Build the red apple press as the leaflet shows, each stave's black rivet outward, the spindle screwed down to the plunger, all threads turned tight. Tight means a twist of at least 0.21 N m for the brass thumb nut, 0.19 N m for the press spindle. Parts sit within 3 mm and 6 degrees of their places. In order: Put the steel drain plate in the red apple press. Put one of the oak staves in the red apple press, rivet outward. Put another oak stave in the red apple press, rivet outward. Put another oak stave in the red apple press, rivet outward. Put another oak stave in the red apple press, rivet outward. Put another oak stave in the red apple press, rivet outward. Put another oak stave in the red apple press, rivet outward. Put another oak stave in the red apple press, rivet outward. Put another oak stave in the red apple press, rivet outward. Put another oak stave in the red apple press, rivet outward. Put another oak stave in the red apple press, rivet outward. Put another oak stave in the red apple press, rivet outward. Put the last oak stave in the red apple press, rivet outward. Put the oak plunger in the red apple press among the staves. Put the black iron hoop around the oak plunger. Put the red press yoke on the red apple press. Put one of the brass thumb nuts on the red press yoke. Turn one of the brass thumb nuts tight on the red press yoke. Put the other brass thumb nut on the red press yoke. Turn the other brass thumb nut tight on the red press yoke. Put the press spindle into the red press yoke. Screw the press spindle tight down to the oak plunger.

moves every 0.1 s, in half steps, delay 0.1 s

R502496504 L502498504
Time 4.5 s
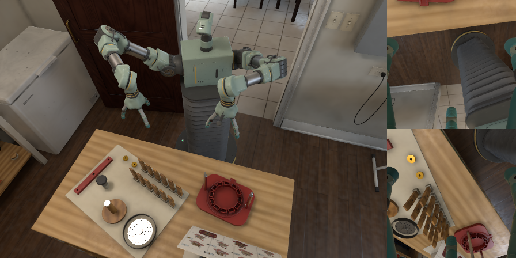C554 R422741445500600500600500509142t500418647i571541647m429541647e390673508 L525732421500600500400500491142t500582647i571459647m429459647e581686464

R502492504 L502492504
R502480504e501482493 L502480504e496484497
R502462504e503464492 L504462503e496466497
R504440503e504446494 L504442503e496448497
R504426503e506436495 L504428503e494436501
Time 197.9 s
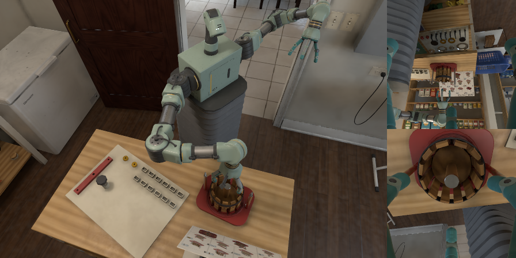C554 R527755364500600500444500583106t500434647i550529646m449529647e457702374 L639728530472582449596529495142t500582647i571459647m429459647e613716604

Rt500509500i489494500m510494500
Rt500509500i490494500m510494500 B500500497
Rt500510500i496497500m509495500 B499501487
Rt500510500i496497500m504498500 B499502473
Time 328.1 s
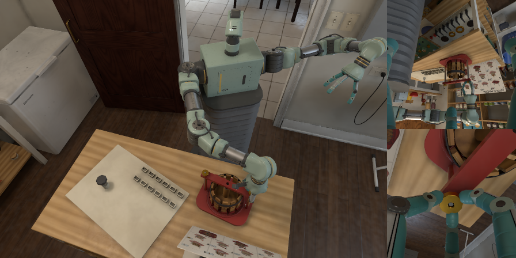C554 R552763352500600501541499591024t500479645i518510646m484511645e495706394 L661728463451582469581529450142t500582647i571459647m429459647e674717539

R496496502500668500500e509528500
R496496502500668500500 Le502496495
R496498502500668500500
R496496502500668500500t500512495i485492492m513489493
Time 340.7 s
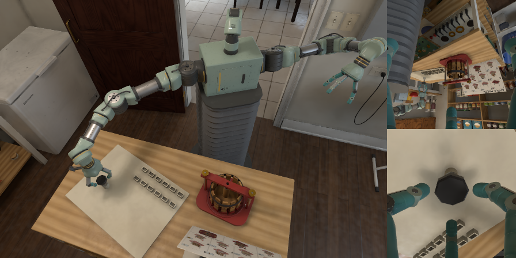C554 R368788384501600501542499591066t500459646i535520647m464521646e401715444 L660728463452582469581529450142t500582647i571459647m429459647e674716539

hold
hold
R503512501
R503526501
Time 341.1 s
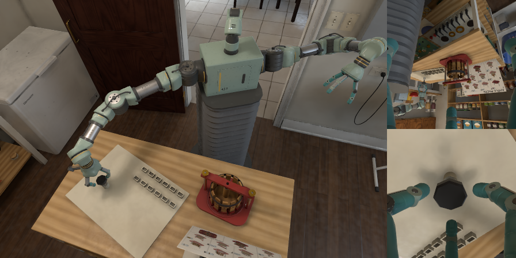C554 R367788384500600501540499592066t500459646i535520647m464521646e401715444 L661728463452582469581529450142t500582647i571459647m429459647e674716539

R504538500
R503540501
R503530501
hold
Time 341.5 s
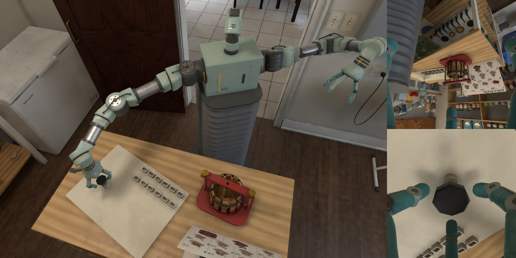C554 R368793384500600501540499592066t500459646i535520647m464521646e402717442 L661728463452582469581529450142t500582647i571459647m429459647e674716539

hold
Rt500503500i496498500m503498500
Rt500504500m504498500
Rt500504500i496498500m504498500
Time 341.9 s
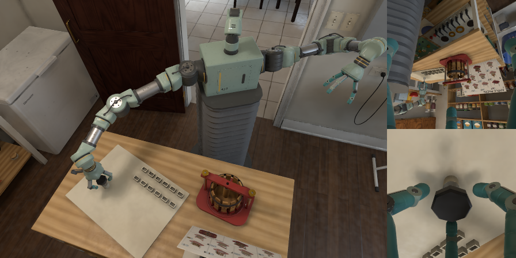C554 R368795383500600501540499591065t500459646i535520647m465521646e402718442 L661728463452582469581529450142t500582647i571459647m429459647e674716539

Rt500504500i496498500m504498500
Rt500504500i496498500m504497500
Rt500504500i496498500
Rt500504500i496498500m500499500
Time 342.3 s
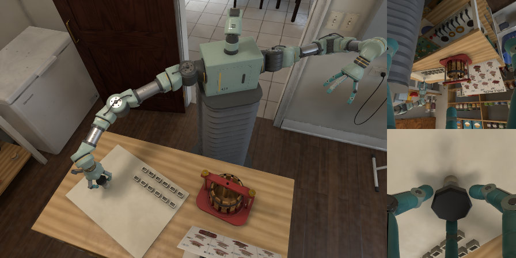C554 R368795383500600501540499591055t500465646i530517647m469518646e402718442 L661728463452582469581529450142t500582647i571459647m429459647e674716539

Rt500502500i496498499m504498499
Rt500509498i488493496m513493496
Rt500515495i480488491m521488492
Rt500517494i478487490m523487491
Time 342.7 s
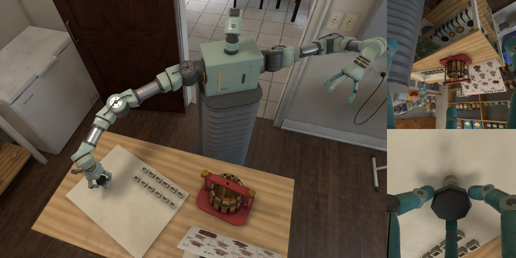C554 R368795383500600501540499592052t500466647i529517647m470517646e402718442 L661728463452582469581529450142t500582647i571459647m429459647e674716539

Rm522488491
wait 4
R504496503
hold
hold
hold
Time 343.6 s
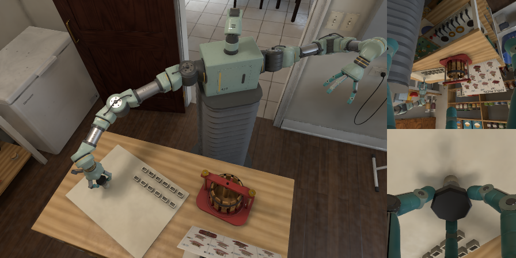C554 R368795383500600501540499592049t500467646i528516646m471517646e402718442 L661728463452582469581529450142t500582647i571459647m429459647e674716539

hold
R503454501500498500500
R503412501500494500500
R505362502498470501500
R511334504498444501500i478489491
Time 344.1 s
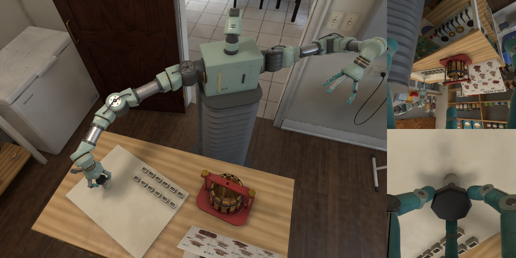C554 R368791383500600501539499592049t500467646i528516646m471517646e401716443 L660728463452582469581529450142t500582647i571459647m429459647e674716539

R522318504499420498500
R533316503500410500500
R550318502502406499500
R567324500500406500500
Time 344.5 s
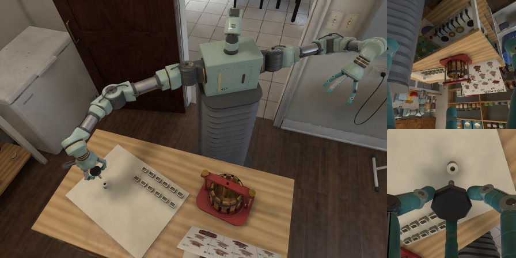C554 R371765383500600500506500600049t500468646i528516646m471517646e399708448 L660728463452582469581529450142t500582647i571459647m429459647e674716539

R587332499500406500500e507444496
R606342498500404500500
R625354500502404499500
R643362500502402499500e519420493
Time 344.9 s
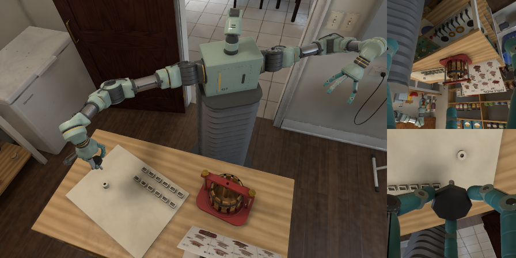C554 R382740383500600499458500591049t500468646i528516646m470516646e399701449 L660728463452582469581529450142t500582647i571459647m429459647e674716539

R655382496502404499500e524414486
R662398492500404500500
R669416489500404500500
R675432483502404499500i477490491m523490491
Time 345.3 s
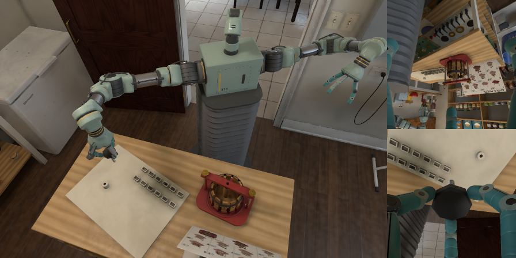C554 R404721382499600499419500558049t500468646i528516646m470516646e402689447 L661728463452582469581529450142t500582647i571459647m429459647e674716539

R680448479502404499500
R681460474502404499500
R684474470502404499500
R685486467499404498500
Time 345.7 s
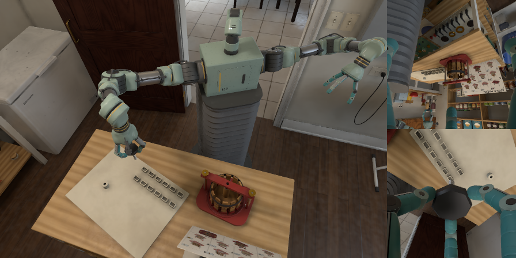C554 R431712378499600499401499511049t500468646i528516646m470516646e409680440 L661728463452582469581529450142t500582647i571459647m429459647e674716539

R687498466499404498500
R688508468499404498500
R686520469501404497500m524491491
R682534471501404497500
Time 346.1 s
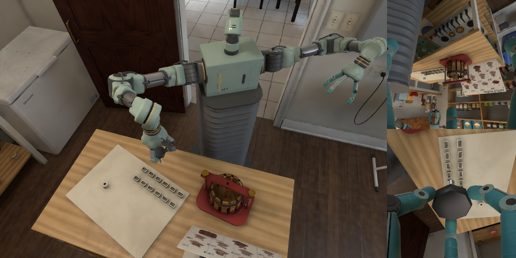C554 R460711373499600499408499461049t500468646i528516646m471516646e421674428 L661728463452582469581529450142t500582647i571459647m429459647e674716539

R679550473501404497500
R674564477499406498500
R669580480499406498500e606536417
R662592483499406498500
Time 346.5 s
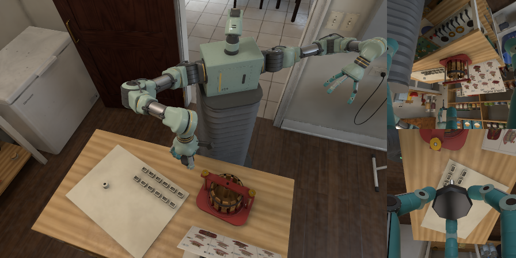C554 R487717368499600499439499421049t500469646i529516646m471517646e436673415 L661728463452582469581529450142t500582647i571459647m429459647e674716539

R656604486501404497500
R650610487501406497500
R633606489501414497500
R613596493499426498500i476491491
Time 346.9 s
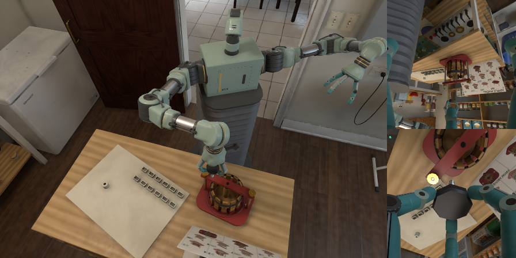C554 R512732365499600499485499401049t500469646i529516646m471517646e453680403 L661728463451582469581529450142t500582647i571459647m429459647e674717539

R574568496498450496500
hold
Rt500514495i476490490
hold
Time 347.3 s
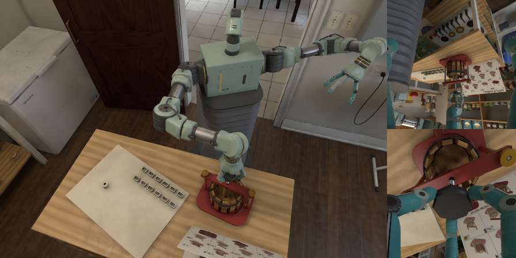C554 R527744364500600499517499401049t500469646i528517647m471517646e464686398 L661728463451582469581529450142t500582647i571459647m429459647e674717539

hold
hold
Ri475490490m524491490
hold
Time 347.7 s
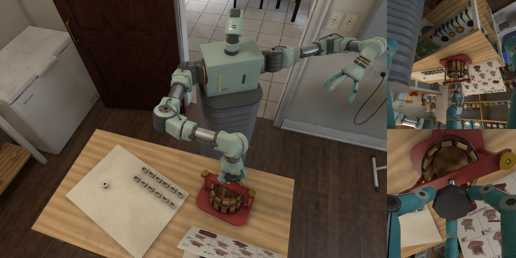C554 R527745364501600499519499402049t500469646i528517647m471517646e464687398 L661728463452582469581529450142t500582647i571459647m429459647e674717539

hold
R496498502
hold
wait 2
R496498502i476491490
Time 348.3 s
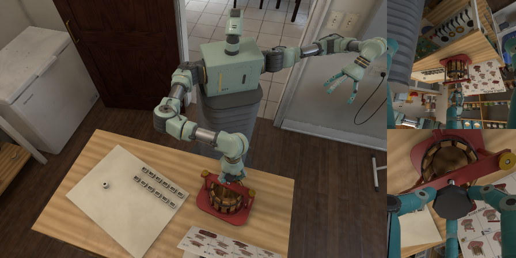C554 R527745364501600499519499402049t500469646i528517647m471517646e464687398 L661728463451582469581529450142t500582647i571459647m429459647e674717539

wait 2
R496498504
hold
R496500504
R496504504
R497506504t500513496m524492491
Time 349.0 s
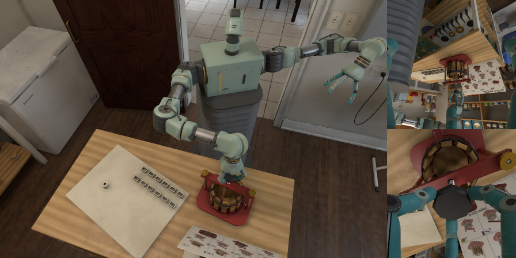C554 R527745364501600499519499402049t500469646i528517647m471517646e463687398 L661728463451582469581529450142t500582647i571459647m429459647e674717539

R497508504
hold
hold
Ri475491489m525491490
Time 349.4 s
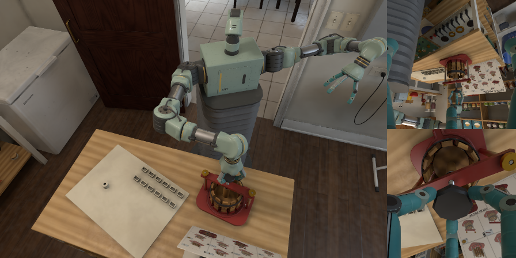C554 R527747364501600499518499402049t500469646i528517646m471518646e463688398 L661728463451582469581529450142t500582647i571459647m429459647e674717539

R499498503500500500500
hold
Ri476491490
Rt500512496i476492491m524492491
Rt500511496i477492491m523493491
R501498502500508500500t500510497i478493492m523493492
R501500502500548500500m522493492
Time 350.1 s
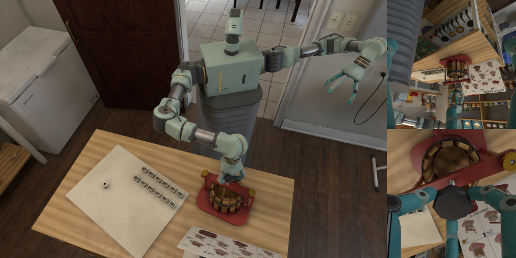C554 R527747364501600499519499402049t500469646i528517646m471518646e463688397 L661728463451582469581529450142t500582647i571459647m429459647e674717539

R501500502500596500500t500509497i479493492
R503500501502636499500e505526493
R502500499502656499500
R502500499501662497500
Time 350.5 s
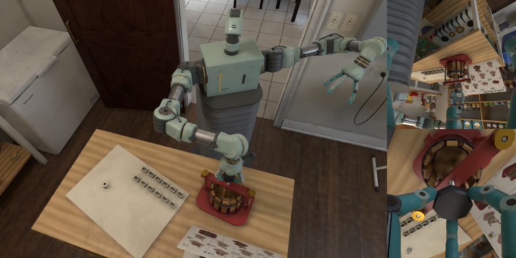C554 R527747364500600499471499404050t500469646i528517646m470518646e464689397 L661728463451582469581529450142t500582647i571459647m429459647e674716539

R499500498499664498500
R499500498500666500500t500508497m522494492
R499500498500666500500e504536494
R497500499502666499500
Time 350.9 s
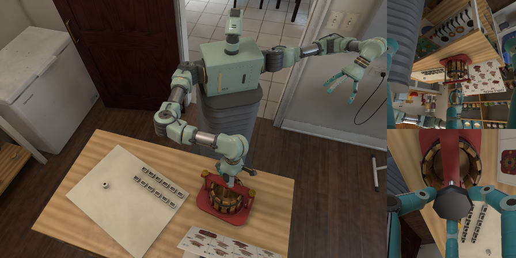C554 R527747364500600499408500460050t500469646i528518646m471518646e464693396 L661728463451582469581529450142t500582647i571459647m429459647e674716539

R496500497501666497500
R495500498501666497500t500507498i479493493m521493493
R496500500499666498500
R494500501500664500500
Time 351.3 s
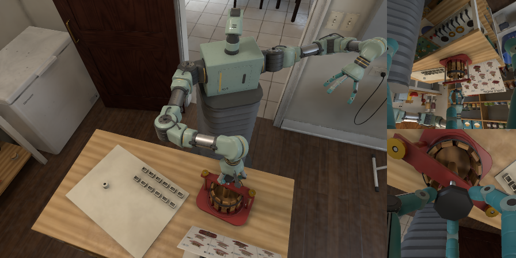C554 R527748363500600500411501546050t500470645i529518646m471519646e464698395 L661728463451582469581529450142t500582647i571459647m429459647e674716540

R494500501502664499500
R495500503502664499500m522492492e509538496
R495500503501666497500i478494493
R496500504499666498500
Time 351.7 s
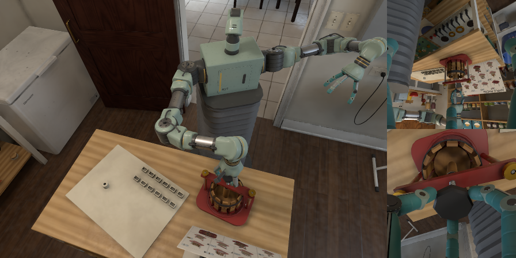C554 R527748363500600500478500598050t500469646i529517646m471519646e464703395 L661728463451582469581529450142t500582647i571459647m429459647e674716540

R496500504500664500500m521492493
R496500506502660499500
R496500506502656499500
R496500506501654497500
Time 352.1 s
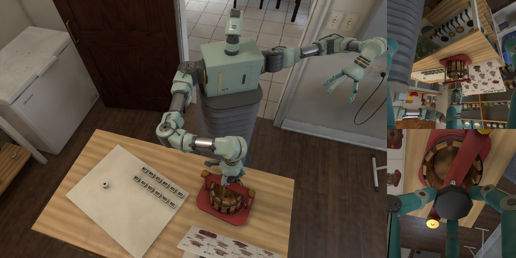C554 R526748364501600500560500580050t500469646i529517646m471518646e465708394 L661728463451582469581529450142t500582647i571459647m429459647e674717539

R499500507499652498500e508522498
R499500507500650500500e506512499
R501500506500650500500e506506499
R501500506502650499500t500504499i488497497m512496497e502498499
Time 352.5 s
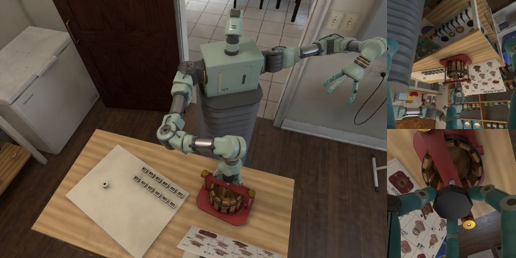C554 R526748364501600499599499511050t500469646i528517646m471518646e466712394 L661728463451582469581529450142t500582647i571459647m429459647e674717539

R501500506501650497500t500501500i499500500m501500500 Le501496497
R500500504499636498500t500499500i501501500m499501500
R500500504500596500500t500498500i503502500m498502500
R499500503500554500500t500497500i503502500m498502500
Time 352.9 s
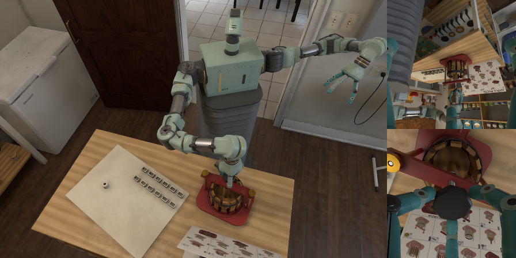C554 R526748364501600499579499439053t500467646i530517647m469519647e466713394 L661728463451582469581529450142t500582647i571459647m429459647e674717539

Rt500497500i503502500m498501500
hold
Rt500497500i502501500m499500500
hold
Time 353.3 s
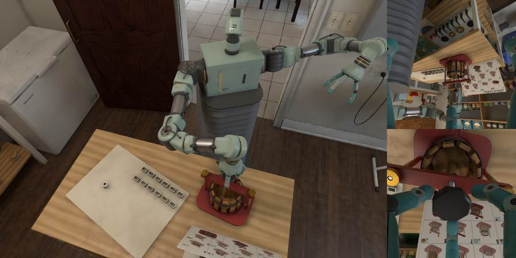C554 R527748364501600499569499427059t500464646i533519647m467521647e466714394 L661728463451582469581529450142t500582647i571459647m429459647e674716540

R496498502500486500500t500498500i501500500m499499500
R498498501500442500500e494466501 Le503496496
R498498501500396500500
R498498501500362500500t500499500
